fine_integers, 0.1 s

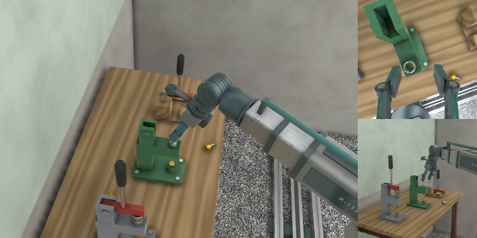R 628 -336 211, 36 -13 -92, -33 -94 0, 54. Camera 570 428 1127, 5 -66 -75, -99 -15 6
62803,-33576,21068,29735,-5084,5977,5403

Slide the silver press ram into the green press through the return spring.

63920,-39728,22378,29606,-5798,5640,5402
